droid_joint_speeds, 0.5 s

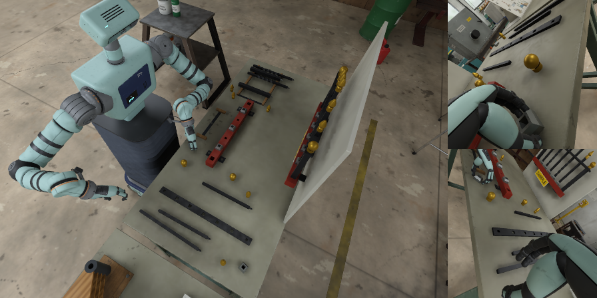R joints -22 61 43 127 121 -96 7, 301 -421 141, 0 0 -100, 82 58 0, 39, tips 12 13 105, 20 65 106, 6 65 105. L joints 41 28 -57 125 53 -104 79, 362 -3 13, 0 0 -100, -83 56 0, 36, tips 13 -15 105, 20 -63 106, 6 -63 105. Torso joints 263. Base. Camera 798 -531 1015, -23 49 -84, 88 48 4

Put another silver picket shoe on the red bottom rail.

[0.00, 0.00, 0.00, 0.00, 0.00, 0.00, 0.00, 0.52, 0.000, 0.000, 0.000, 0.000, 0.000, 0.000, 0.000, 0.000, 0.000, 0.00, 0.00, 0.00, 0.00, 0.00, 0.00, 0.00, 0.85, 0.000, -0.008, -0.001, 0.000, 0.011, 0.000, 0.000, 0.009, 0.000, 0.000, 0.000, 0.000, 0.000]
